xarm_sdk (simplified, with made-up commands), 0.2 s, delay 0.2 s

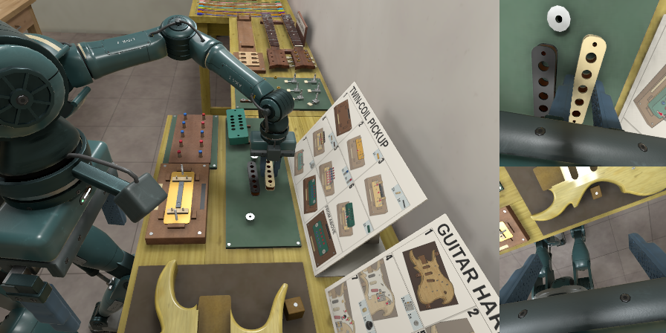R 364 -220 1163, 0 0 -100, 0 -100 0, 110. L 561 246 873, 0 1 -100, 99 10 1, 23. Base. Camera 525 -386 1471, -2 73 -68, 100 7 5
right.set_servo_cartesian([364.2, -219.8, 1163.0, -180.0, 0.0, 0.0])
right.set_gripper_position(850)
left.set_servo_cartesian([560.9, 246.2, 873.1, 179.7, -0.4, 95.8])
left.set_gripper_position(179)
base.move(0.0, 0.0, 0.0)

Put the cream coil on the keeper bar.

right.set_servo_cartesian([364.4, -219.9, 1163.0, -180.0, 0.0, 0.0])
left.set_servo_cartesian([552.5, 241.7, 902.0, 179.8, -0.2, 96.1])
left.set_gripper_position(152)
base.move(-0.1, 0.1, 0.0)
